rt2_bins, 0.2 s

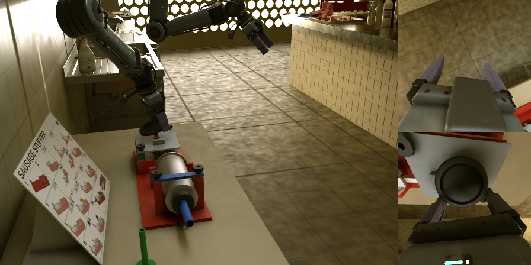R 168 -171 150, 20 19 -96, -71 71 0, 92. L 466 275 347, 64 6 -77, -3 -99 -10, 94. Base. Camera 748 -1402 643, -31 88 -37, 95 32 -4

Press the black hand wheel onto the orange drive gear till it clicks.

0 129 129 128 128 128 128 43 128 128 128 128 128 128 0 128 128 128
